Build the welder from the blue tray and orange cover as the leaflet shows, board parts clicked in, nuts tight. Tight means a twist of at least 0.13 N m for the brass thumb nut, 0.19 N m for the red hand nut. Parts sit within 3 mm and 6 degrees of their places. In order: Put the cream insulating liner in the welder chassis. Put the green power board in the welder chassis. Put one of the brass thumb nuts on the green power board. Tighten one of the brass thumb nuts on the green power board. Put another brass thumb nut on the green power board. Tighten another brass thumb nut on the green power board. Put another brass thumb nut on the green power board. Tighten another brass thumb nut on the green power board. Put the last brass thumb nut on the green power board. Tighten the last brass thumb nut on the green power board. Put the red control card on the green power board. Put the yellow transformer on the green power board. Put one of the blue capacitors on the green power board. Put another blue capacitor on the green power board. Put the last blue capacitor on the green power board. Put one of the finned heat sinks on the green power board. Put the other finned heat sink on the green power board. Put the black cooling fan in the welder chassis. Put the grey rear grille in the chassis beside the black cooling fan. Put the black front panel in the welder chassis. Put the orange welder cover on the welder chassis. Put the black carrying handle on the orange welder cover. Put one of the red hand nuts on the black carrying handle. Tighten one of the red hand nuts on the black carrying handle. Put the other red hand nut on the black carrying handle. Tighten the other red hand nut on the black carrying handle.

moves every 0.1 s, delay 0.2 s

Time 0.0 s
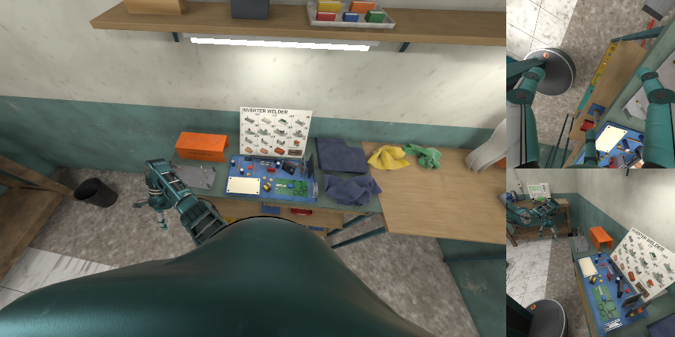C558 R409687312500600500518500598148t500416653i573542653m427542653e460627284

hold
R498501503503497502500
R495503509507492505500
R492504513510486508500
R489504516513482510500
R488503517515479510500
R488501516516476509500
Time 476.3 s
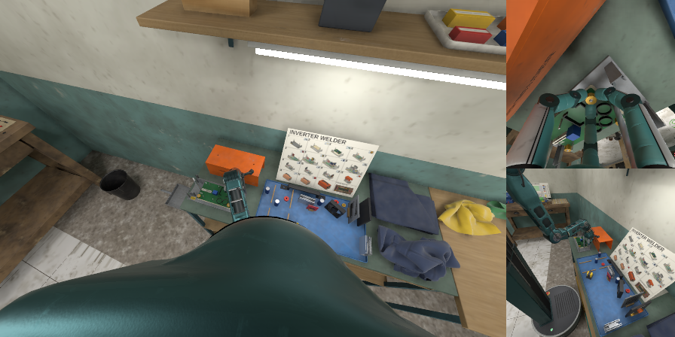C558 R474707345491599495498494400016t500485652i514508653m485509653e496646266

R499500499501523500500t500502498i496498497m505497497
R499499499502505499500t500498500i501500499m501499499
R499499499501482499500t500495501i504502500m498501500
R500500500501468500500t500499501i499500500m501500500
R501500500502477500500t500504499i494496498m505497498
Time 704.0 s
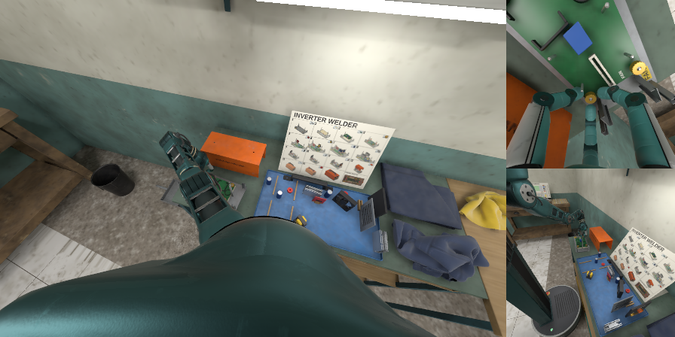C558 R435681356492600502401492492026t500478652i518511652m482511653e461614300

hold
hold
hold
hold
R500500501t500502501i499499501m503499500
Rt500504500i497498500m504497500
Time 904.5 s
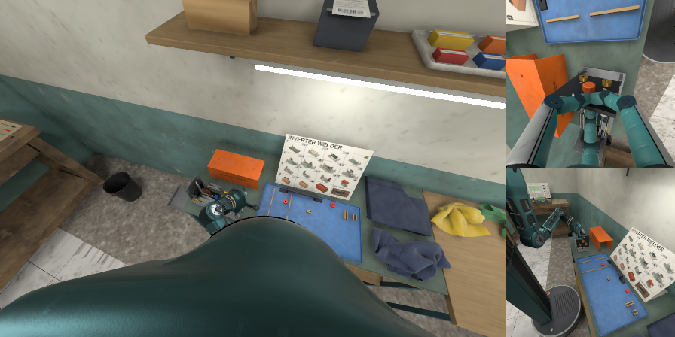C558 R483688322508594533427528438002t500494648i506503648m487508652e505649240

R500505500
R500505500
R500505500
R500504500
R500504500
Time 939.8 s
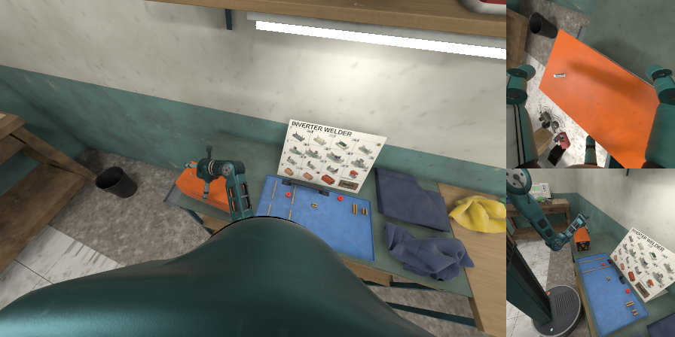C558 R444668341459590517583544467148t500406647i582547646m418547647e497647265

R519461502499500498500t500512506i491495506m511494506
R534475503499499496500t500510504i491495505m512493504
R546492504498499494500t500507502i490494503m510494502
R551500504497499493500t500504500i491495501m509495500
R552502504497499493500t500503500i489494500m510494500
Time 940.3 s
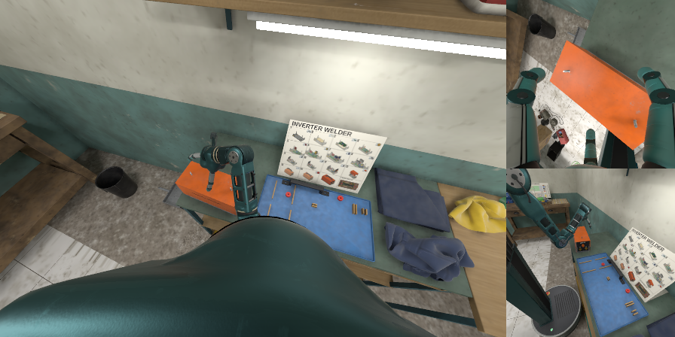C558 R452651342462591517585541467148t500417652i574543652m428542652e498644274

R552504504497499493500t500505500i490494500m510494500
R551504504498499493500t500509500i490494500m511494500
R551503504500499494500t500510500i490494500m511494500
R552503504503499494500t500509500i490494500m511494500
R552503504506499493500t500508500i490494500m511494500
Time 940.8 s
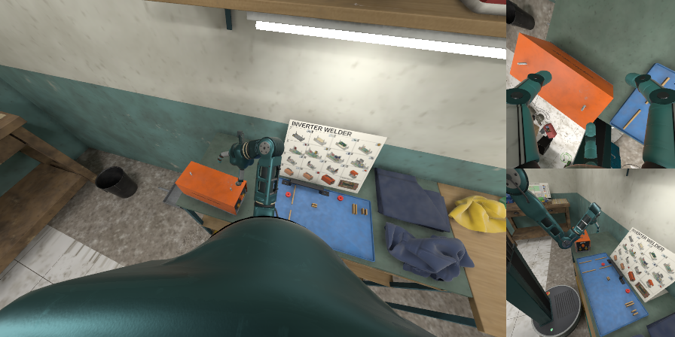C558 R484652345474596512590529468118t500428653i557533653m445532652e506642279

R551503503508499492500t500508500i490494500m511494500
R551503502510500490500t500509500i490494500m510494500
R551503503510501489500t500509500i490494500m510494500
R550504503509501488500t500510500i490494500m510494500
R550504503508501487500t500510500i489494500m510494500
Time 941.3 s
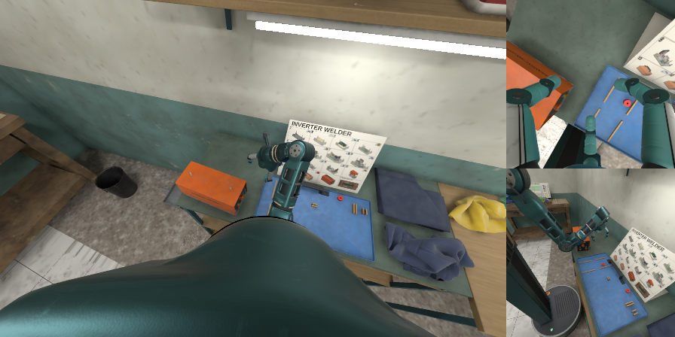C558 R513654347488596526594520472085t500441653i542524653m461523652e515641279

R551505503505502487500t500511500i489494500m510494500
R549507504502502488500t500512500i489494500m509495500
R543518504498502491500t500512500i495497500m504497500
R536531504493502494500t500513500i495497500m503498500
R522540503490501499500t500513500
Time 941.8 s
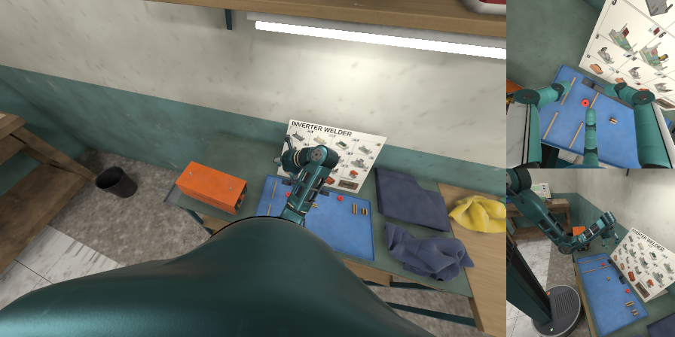C558 R541658350509593536596502471051t500458653i527515653m475514653e522640277

R509543502489500502500t500504499i493496498m507496498
R502537502488500504500t500514495i480488491m519489491
R500528502487500506500t500503499i497498499m502499499
R500520502486500507500t500512497i490494496m509495496
R500515501487500506500t500496503i511506505m489506505
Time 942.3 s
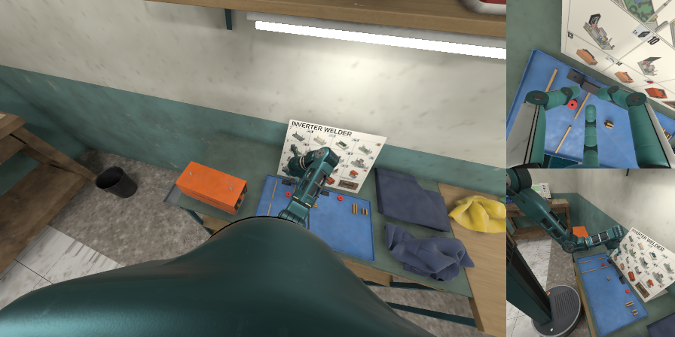C558 R549678351507598516596498471020t500476650i513508649m487508648e527637282

R500508501492500503500t500496502i509505503
R500502500t500494502
hold
hold
hold
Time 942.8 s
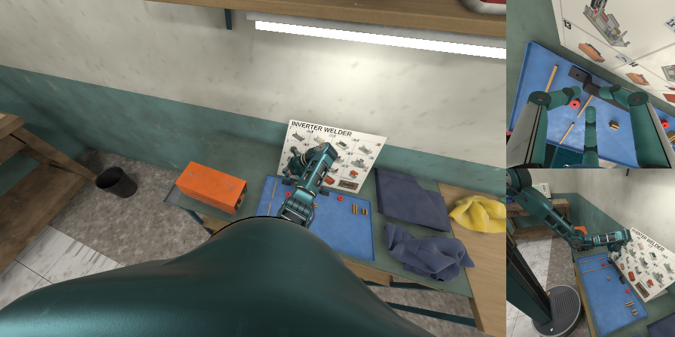C558 R549684351501600500596499471035t500474652i522513652m478513652e531630290

hold
R500509502500500501500
R500517504
R500517503
R500513501
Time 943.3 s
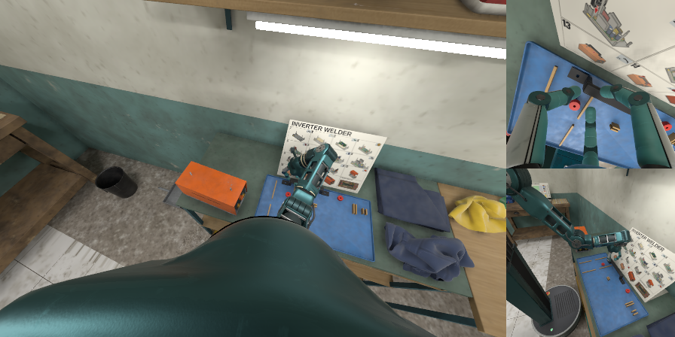C558 R549686351500600500596500471036t500474652i523513652m477513653e531630290

R500507500
R500502500
hold
Rt500503500i498499500m503498500
Rt500508500i493496500m505497500
Rt500505500i496498500
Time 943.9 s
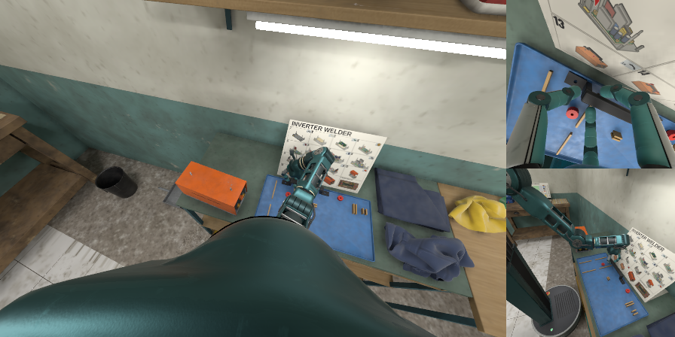C558 R549691352500600500596500471036t500474652i523513652m477513653e531630291

Rt500505500i496498500m505497500
Rt500501500i499500500m503499500
Rt500513494i484491491m516491491
Rt500525486i469482478m530483478
Rt500532478i461477466m538478466
Rt500530480i462478468m537479468
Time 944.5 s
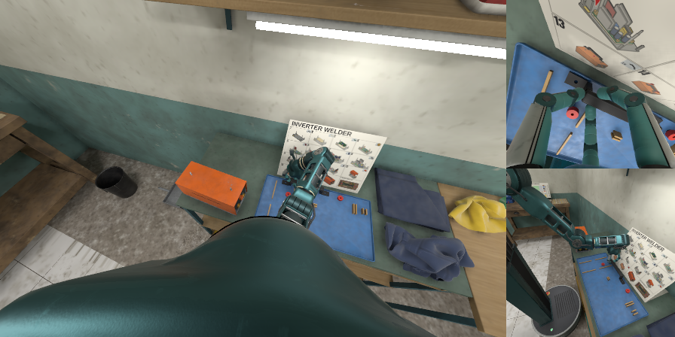C558 R549691352500600500596500471022t500482652i517510652m484509652e531630291

Rt500528481
Rt500520487i462478468m537479468
Rt500517489i462478467m538479467
hold
Rt500517489i461479467m538480468
Ri461479467m538480468
R500498500i461480467m538481468
R500485500504500498500i461480467m538481468
R499471499509500496500t500516489i461480466m539481467
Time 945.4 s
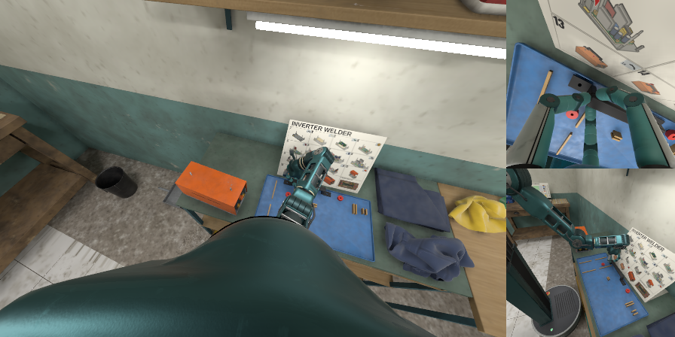C558 R549691352500600500596500471013t500491647i516509651m485509651e531630291

R497459498511500496500t500516490i460480466m539481467
R494452497511500496500i460480465m539481466
R482455498511500496500t500515491i460481465m540482466
R468463498509500498500i459481465m540482466
R457475498504500501500i459481465m540482466
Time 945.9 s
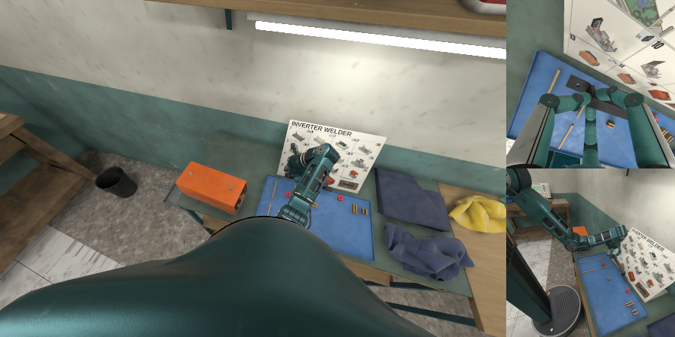C558 R549677352505599514596499471013t500492647i516509651m485509651e527635284

R451485499499501503500t500515491i459481465m540483466
R449490499496501504500t500514491i459481465m540483466
R449490499495501505500t500514492i459481465m540483466
R449491498494501505500i459482465m540483466
R449491498493501504500t500513492i459482464m540483466
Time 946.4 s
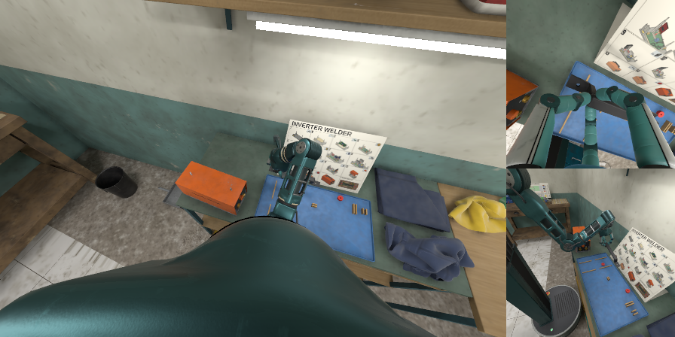C558 R525661351505598522595502470013t500492647i516509651m485509651e518640281

R449490499493501503500t500513492i459482464m540483466
R449490499492500502500i459482464m541483465
R448490499491500501500t500512493i459482465m541484466
R448490499492501500500i459482464m541484466
R449489499495501500500i458482464m541484465
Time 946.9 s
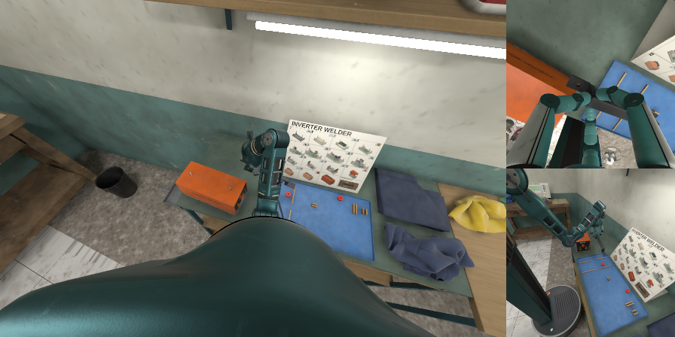C558 R499657349500599510595504468013t500491647i516509651m485509651e507638286

R449490498498501500500i458483464m541484465
R449490497t500511494i458483465m541484466
R449490497500501500500i458483464m541485465
R449490498i458483464m541485465
R449490498500501501500t500510494i459484465m541485466
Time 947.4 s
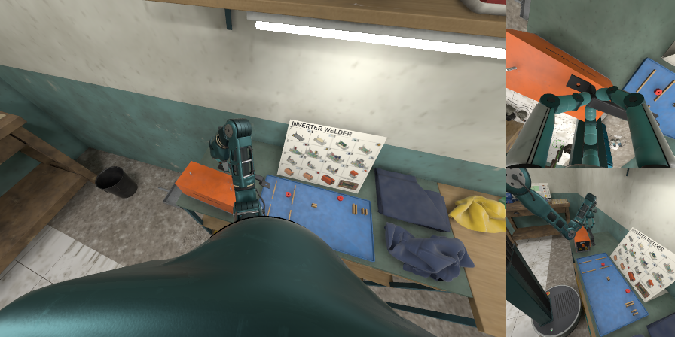C558 R471651348500600500594500466013t500491647i516509651m485509651e494635291

R449490498500502501500t500510495i459484465m541485466
R451492498t500509495i458484465m541485466
R461503498i458484464m541485465
R474514499t500509495i459484465m541486466
R488519499t500508496i459485466m541486466
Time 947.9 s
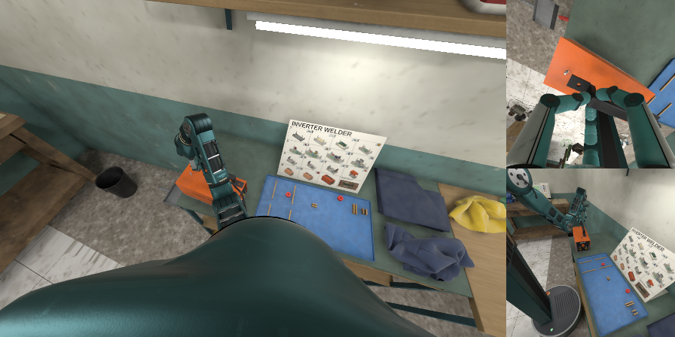C558 R440646346500600499593500463014t500491648i516509651m485509651e479629294

R498517500i459485465m541486466
R501510500i458485465m541486466
R501503500t500507496i458485465m541486466
Rt500507497i459485466m541487466
Rt500506497i459486466m541487466
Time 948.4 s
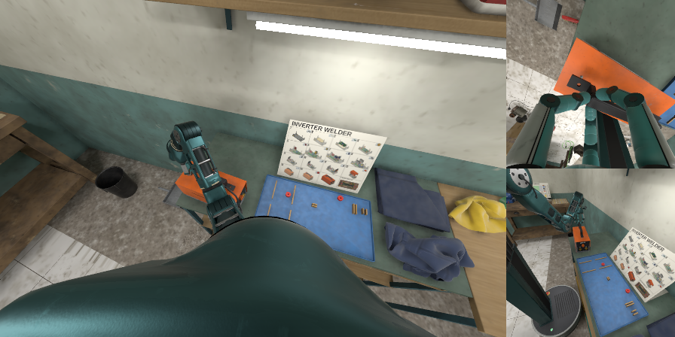C558 R433653346500600500593500464014t500491648i516509651m485509651e476631291

Ri459486466m541487466
Rt500506497i459486466m541487467
Rt500505498i459486466m541488467
Ri459486466m541488467
R500500500500501499500i459486466m541488467
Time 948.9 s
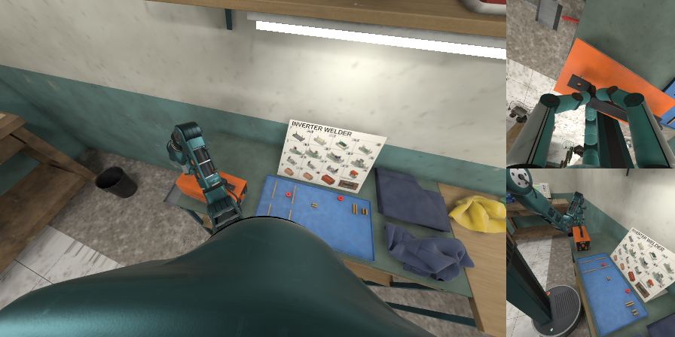C558 R433653346499600500593500464014t500490648i516509651m485509651e477631291

R499501500500501497500t500504498i459487467m541488467
R498502501499500495500i459487467m541489468
R497503501499500493500t500503499i459487467m541489468
R497502501499500493500i459487467m541489468
Ri459488467m541489468
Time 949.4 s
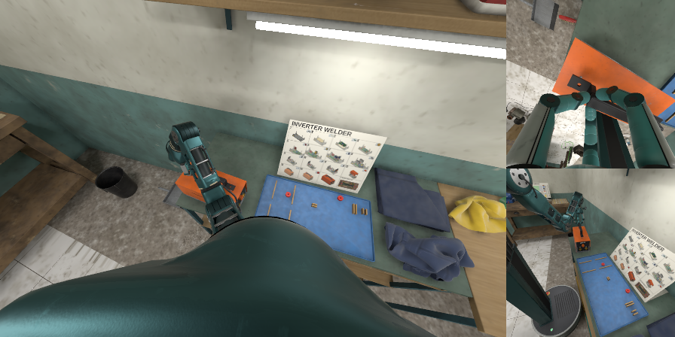C558 R432654346503600499593497463014t500490649i516509651m485509651e475630291

R500500500i459488467m540489468
Rt500503499i459488468m540489469
Ri459488468m540489469
Rt500502499i459488468m540489469
Ri460488469m540489470
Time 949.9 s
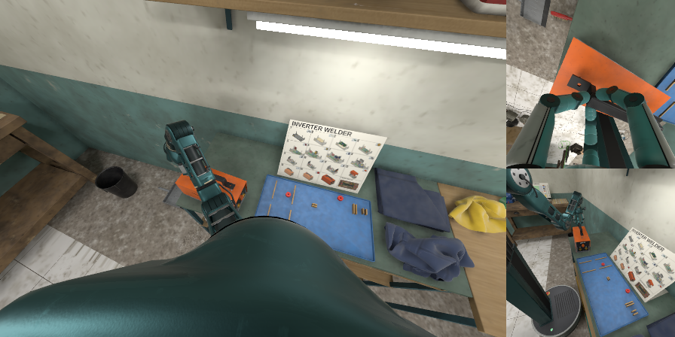C558 R432655346510600498592491463014t500490649i516509651m485509651e473629292

Ri460489469m539489470
Ri460488469m539489470
Rt500503499i459488468m540489469
R501501501499501500500i459488467m541489468
R501502501i459488467m541489468
Ri459488467m540489468
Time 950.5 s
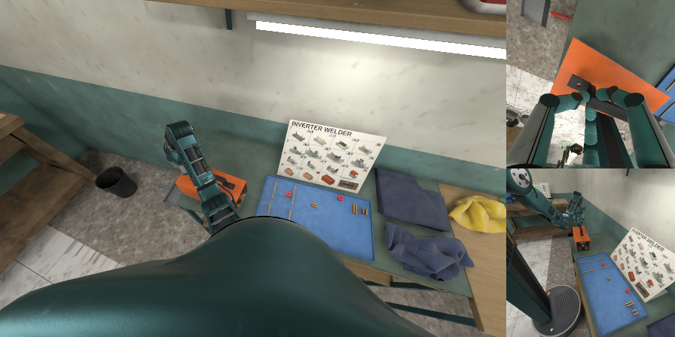C558 R432655346509600498592491463014t500490649i516509651m485509651e473629292

R500501500i459488468m540489469
R500502500t500502499i459488468m540489469
R500503500i459488468m540489469
R500503500i459488468m540489469
R500503500i459488468m540489469
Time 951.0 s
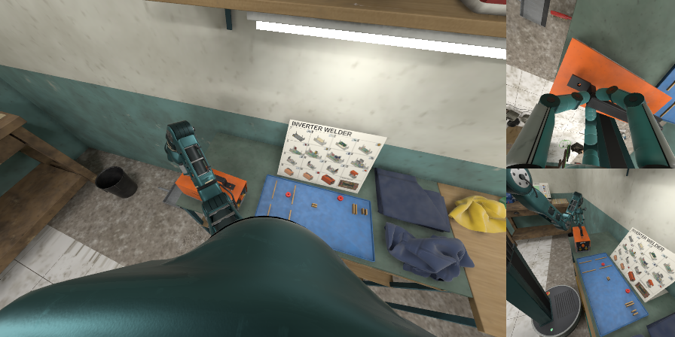C558 R432656346509600497592491462014t500490649i516509651m485509651e473629292

R500504499i459488467m540489468
R500504499i459488467m540489468
Ri458488467m541488468
Rt501504499i458487465m542488466
R500503500t501505498i457486464m542487465
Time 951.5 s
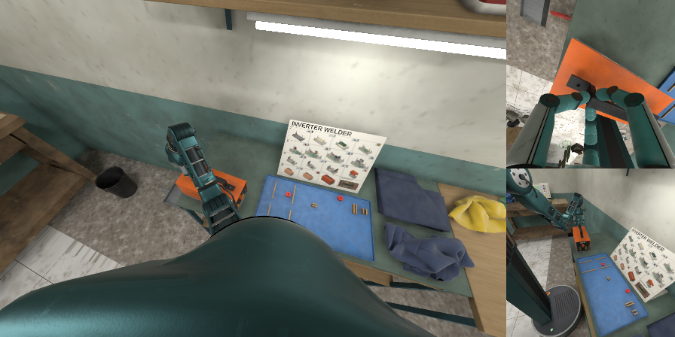C558 R432657346509600498592491462014t500490649i516509650m485509650e473629291

Ri457486464m542487465
Rt501504499i457487465m542487466
R500501500t501503499i458487466m541488467
R500499500i458487466m541488467
R500499499499499499500t501502499i458488467m541488468
R500498498499499498500i459488467m540489469
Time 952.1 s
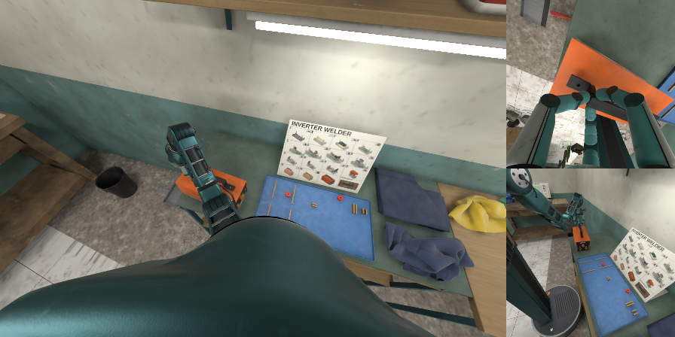C558 R432657347509600498592491462014t500490649i516509650m485509650e473629292

R499498498499499497500i459488468m540489469
R499499500499500497500i459489469m540489470
Ri459488468m540489469
Ri459488468m540489469
Ri459488468m540489469
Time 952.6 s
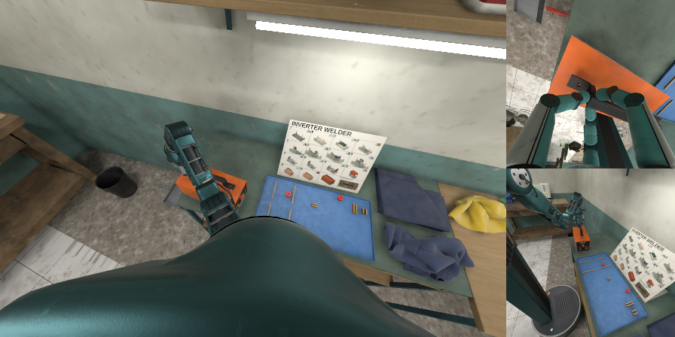C558 R432657346513599496592487463014t500490649i516509650m485509650e472628292

Ri459488468m540489469
Ri459488468m540489469
Ri459488468m540489469
Ri459488468m540489469
Ri459488468m540489469
Ri459488468m540489469
R499499500500500501500i459488468m540489469
R499499500501500502500t501502499i459488468m540489469
Rt501502499i459488468m540489469
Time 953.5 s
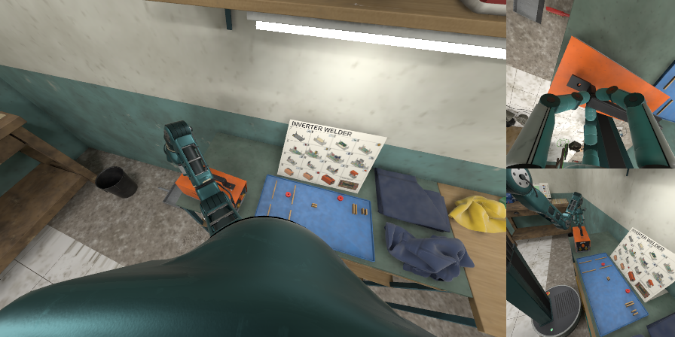C558 R432657346513599496592487463014t500490649i516509650m485509650e472628292

Rt501502499i459488467m540489469
Ri459488467m540489469
Rt501503499i458488466m541488468
Ri458487466m541488468
Ri458487466m541488468
Rt501503499i458488466m541488468
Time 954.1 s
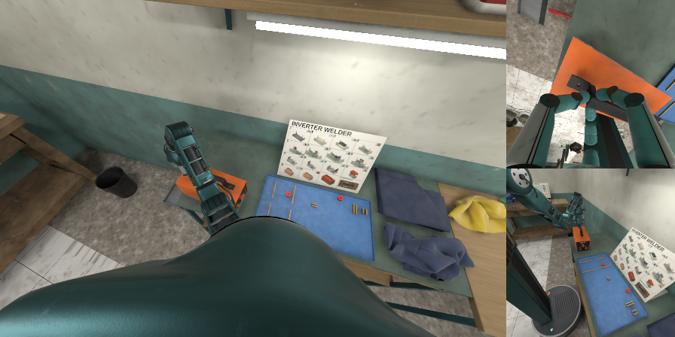C558 R432657346511599497592489463014t500489649i516509650m485509650e472628292

Rt501503499i458488467m541488468
Rt501502499i459488467m540489469
R500501500t501502499i459489468m540489469
R501502499t501502499i459489469m539489470
R501502499t501502499i459489468m539489470
R500502500t501502499i459488468m540489469
R500503500t501502499i459488467m540489469
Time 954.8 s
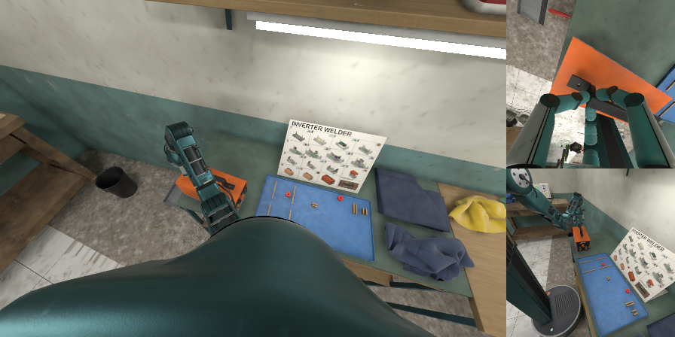C558 R432657346511599497592489463014t500489649i516509650m485509650e473629292

R500503500t501503499i458488467m541488468
R500502500t501503499i458488466m541488468
R500501500t501503499i458488466m541488468
Rt501503499i458488466m541488468
Rt501502499i458488467m541489468
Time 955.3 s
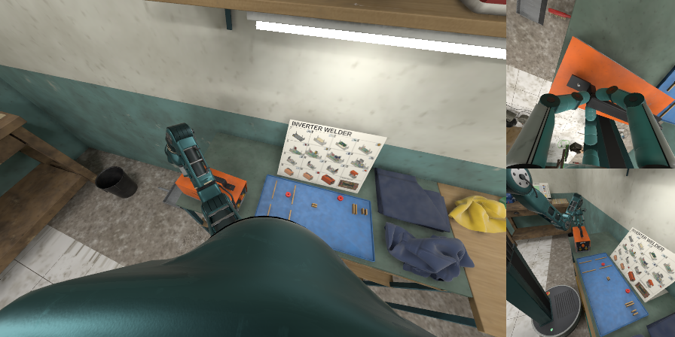C558 R432658346511599497592489463014t500489649i516509650m485509650e473629291

Rt501502499i459488467m540489469
Rt501502499i459489468m540489469
R500500500t501502499i459489468m540489469
Rt501502499i459488467m540489469
Ri458488467m540489469
R501500499500501502500t501503499i458488467m541488468
R502501499501501504500t501503499i458488466m541488468
R502501500502499504500t501503499i458488466m541488468
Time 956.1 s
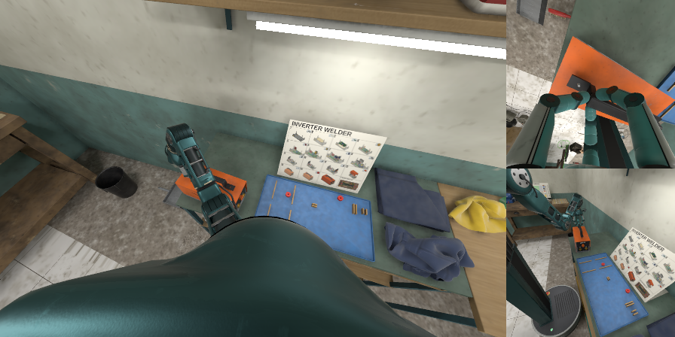C558 R432659346511599497592489463015t500489649i516509650m485509650e473629291

R501501500t501503499i458488467m541488468
R501501500500498501500t501502499i458488467m541489469
Rt501502499i459488467m540489469
R500501500500500500500t501502499i459489468m540489470
R500500500500501500500t501502499i459489468m540489470
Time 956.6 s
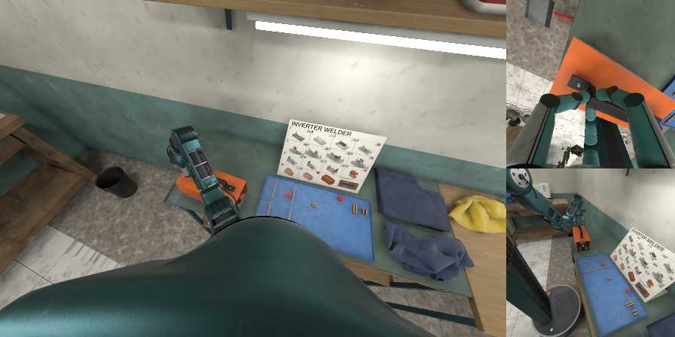C558 R432659346506600499593494464014t500489649i516509650m485509650e475631290

R500499500500501500500t501502499i459489468m540489470
R500499500500502500500t501502499i459489468m540489469
Rt501502499i459488467m540489469
R500500499500501500500t501503499i458488467m541488469
R500500499500502500500t501503499i458488466m541488468
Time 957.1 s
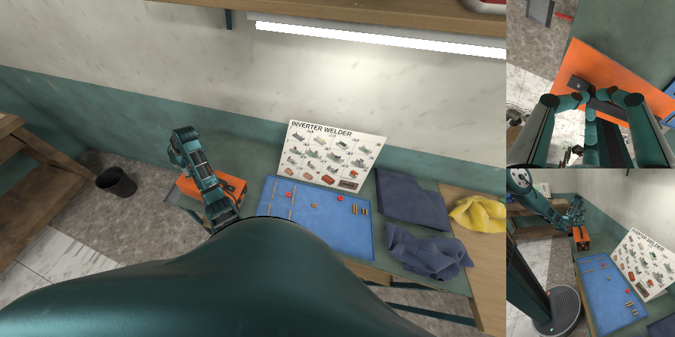C558 R432660346505600499593495462015t500489649i516509650m485509650e475631290

Rt501503499i458488466m541488468
Rt501503499i458488467m541488468
R500500500t501502499i459488467m540489469
R500500500500499500500t501502499i459489468m540489469
R500501500500498500500t501502499i459489468m540489470
R501502500t501502499i459489468m540489470
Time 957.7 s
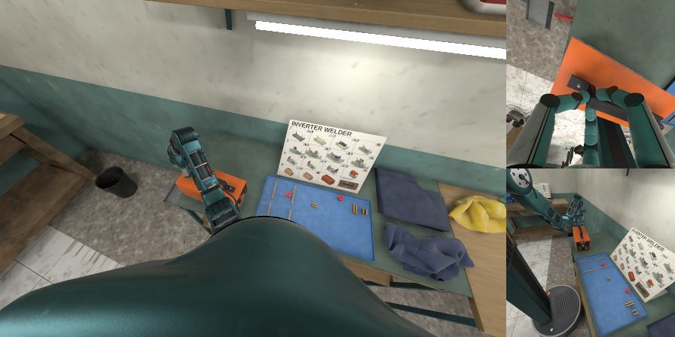C558 R432660346505600499592495461014t500489649i516509650m485509650e475631289

R501503500t501502499i459489468m540489469
R500503500t501502499i459489468m540489469
R500503500t501502499i459488467m540489469
Rt501503499i458488467m541488468
Rt501503499i458488466m541488468
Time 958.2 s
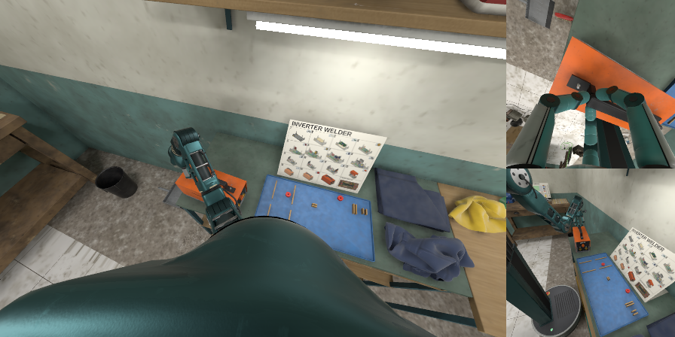C558 R432661346505600499593495462015t500489649i516509650m485509650e476632289

Rt501503499i458488466m541488468
Rt501503499i458488467m541488468
Rt501502499i458488467m540489469
Rt501502499i459489468m540489469
Rt501502499i459489468m540489470
R500500500t501502499i459489468m540489470
R500501500t501502499i459489468m540489469
R500502500501500500500t501502499i459489468m540489469
R500502500t501503499i458488467m540489469
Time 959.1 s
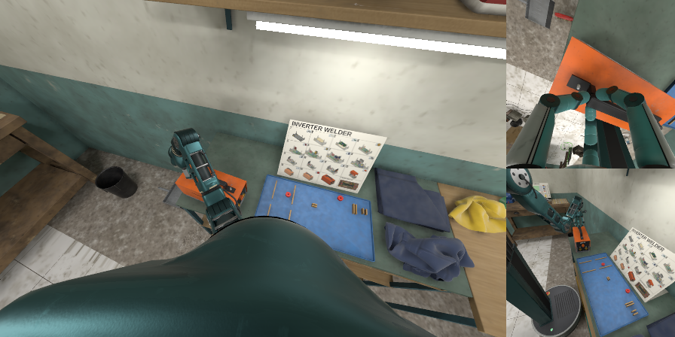C558 R432662346505600499593495462015t500489649i516509650m485509650e476632289

R500502500t501503499i458488467m541488468
Rt501503499i458488467m541488468
Rt501503499i458488467m541488469
Rt501502499i459489468m540489469
Rt501502499i459489468m540489470
Rt501502499i460489469m539489471
Rt501502499i460489469m539489471
Rt500501500i474493485m525492486
Rt500501500i497499499m503499499
Rt500499500i501500500m499500500
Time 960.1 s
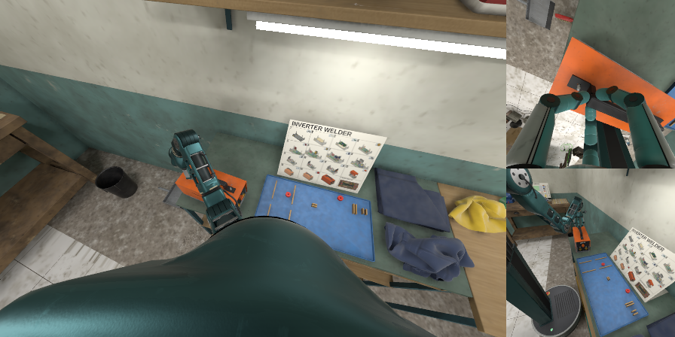C558 R432662346505600500593495462015t500489649i516509650m485509650e476632288

Rt500498500
Rt500497500i501500500m499500500
Rt500497500i501501500m499501500
Rt500491501i505503500m495503500
Rt500490502i506504501m494504501
Rt500491502
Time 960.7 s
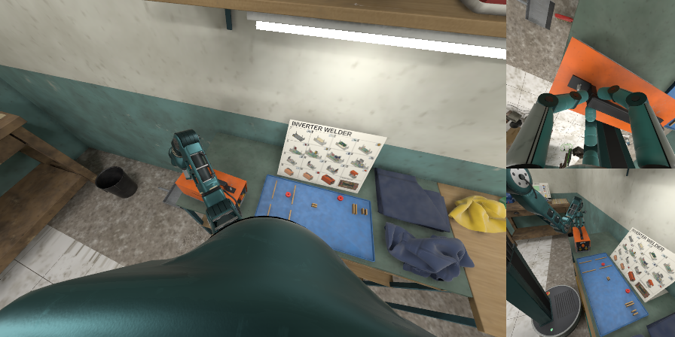C558 R432662346505600500593495462021t500486650i519511651m482510651e476632288

Rt500495502i501501501m499501501
Rt500497501i499499501
Ri498499500
hold
hold
R500485500
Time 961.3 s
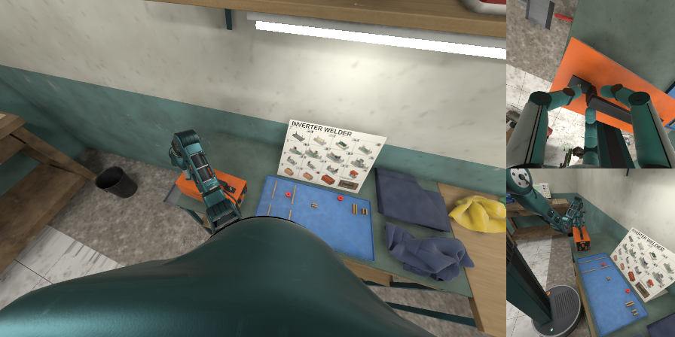C558 R432663346505600500592495462035t500475652i523513653m477513652e476632288

R501469499
R508461499
R519464498
R533481497
R545501496
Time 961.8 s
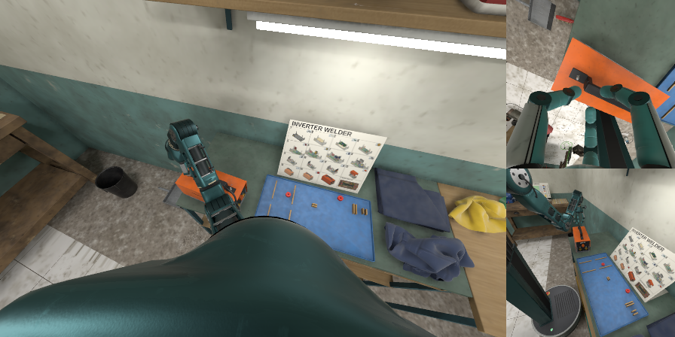C558 R435649346505600500593496462035t500474652i523513652m477513652e475630291

R550512495499499500500
R549514495499499501500
R548514495
R548514495500500500500
R549515495
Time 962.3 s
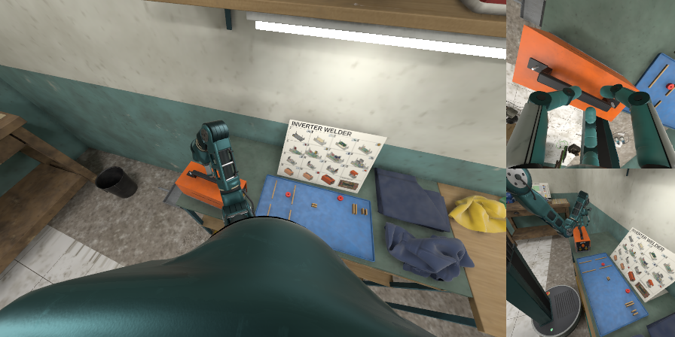C558 R459651343503600500593497463035t500474652i523513652m477513652e487635290

R549515495500500500500
R549514495
R549514495502500500500
R548514495503500500500
R548514495504500500500
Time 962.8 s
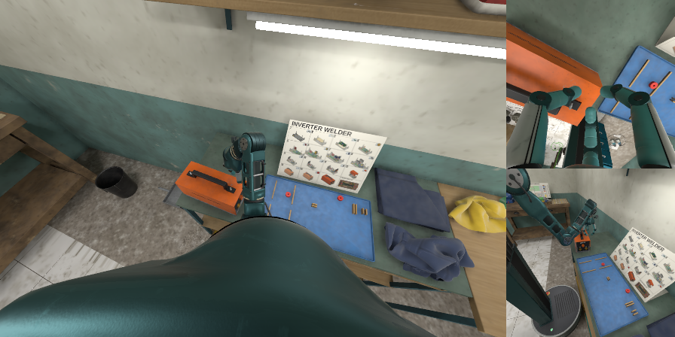C558 R486659341502600501593498463035t500474652i523513652m477513652e501640282

R548514495505500499500
R548514494506500499500
R548514494506500498500
R549514495505500497500
R548515495504500497500
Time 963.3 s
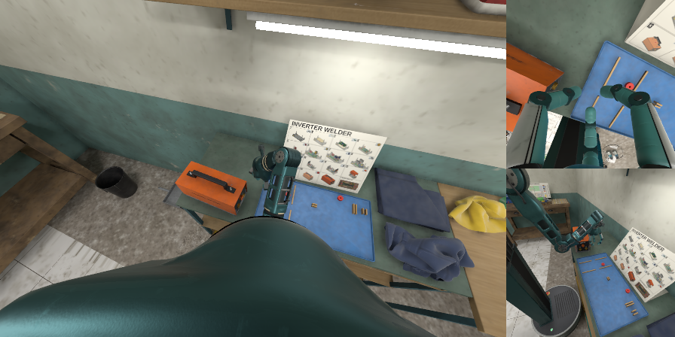C558 R513667339502599510593502463035t500474652i523513652m477513652e510644273

R547515495503500497500
R544519496
R538525497498500499500
R523530498494500500500
R509532500492500502500
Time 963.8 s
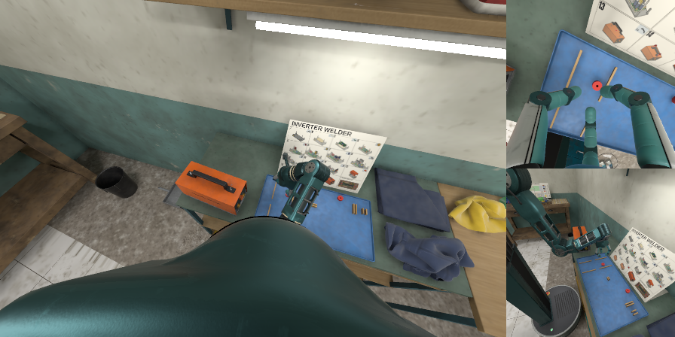C558 R539677337505599516593501464035t500474652i523513652m477513652e518644269

R502527501491500503500
R500518501491500503500
R500509501494500502500
hold
hold
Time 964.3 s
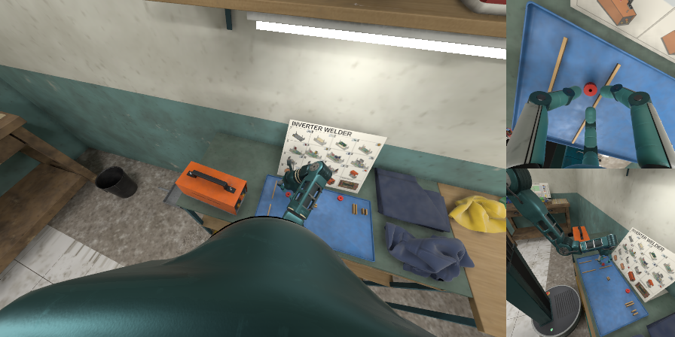C558 R543690336501600500593500464035t500474652i523513652m477513652e523641274

hold
hold
hold
R500508500
R499516500t500504498i495497498m505497498
